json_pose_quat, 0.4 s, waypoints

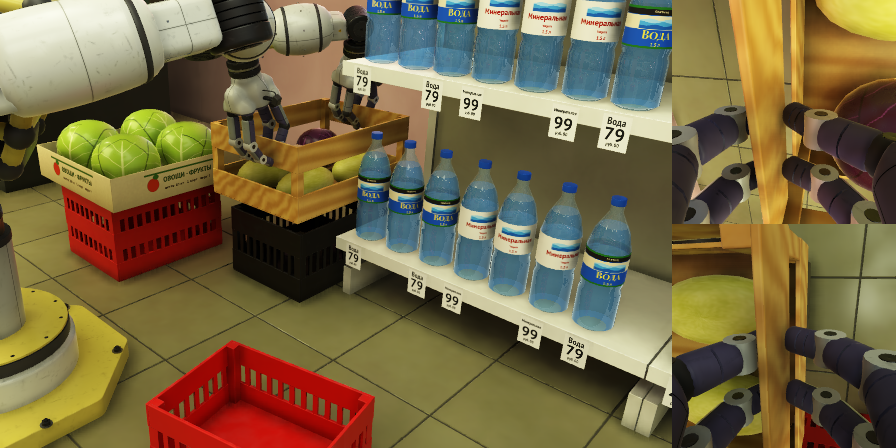R 688 302 433, 21 10 -97, -81 -54 -23, 2, tips 29 -16 234, 29 11 234, -29 11 234, -29 -16 235. L 1043 654 433, 7 29 -96, -84 -50 -21, 2, tips 30 10 234, 29 -17 234, -29 -17 234, -29 10 233. Camera 419 -1418 991, 25 88 -40, 97 -26 3
{"right": {"position": [0.688, 0.302, 0.433], "rotation": [0.097, -0.875, 0.469, -0.070], "gripper": 0.002, "thumb": [0.029, -0.016, 0.234], "index": [0.029, 0.011, 0.234], "middle": [-0.029, 0.011, 0.234], "ring": [-0.029, -0.016, 0.235]}, "left": {"position": [1.043, 0.654, 0.433], "rotation": [0.144, -0.866, 0.477, 0.038], "gripper": 0.002, "thumb": [0.030, 0.010, 0.234], "index": [0.029, -0.017, 0.234], "middle": [-0.029, -0.017, 0.234], "ring": [-0.029, 0.010, 0.233]}}

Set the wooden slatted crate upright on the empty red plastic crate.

{"right": {"position": [0.682, 0.298, 0.444], "rotation": [0.106, -0.874, 0.469, -0.074], "gripper": 0.001, "thumb": [0.029, 0.010, 0.220], "index": [0.029, -0.026, 0.212], "middle": [-0.029, -0.028, 0.212], "ring": [-0.029, 0.023, 0.213]}, "left": {"position": [1.037, 0.650, 0.445], "rotation": [0.153, -0.865, 0.476, 0.037], "gripper": 0.000, "thumb": [0.029, -0.017, 0.219], "index": [0.029, 0.021, 0.213], "middle": [-0.029, 0.022, 0.213], "ring": [-0.029, -0.026, 0.212]}}
